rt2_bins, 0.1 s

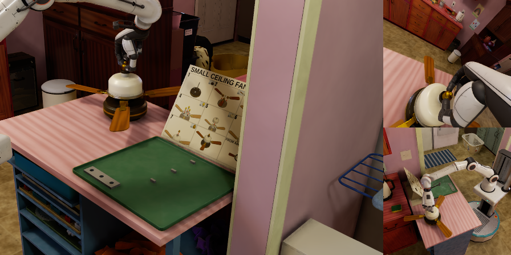R 742 -165 186, -1 1 -100, 58 81 0, 9, tips 24 44 153, 25 87 155, 9 62 100, -14 57 89, -29 56 81. Base. Camera -763 -1047 765, 84 33 -42, 39 -92 6

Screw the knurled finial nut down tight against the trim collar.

0 128 128 128 129 128 98 255 128 128 128 128 128 128 128 128 127 128 128 127 128 128 128 128 128 128
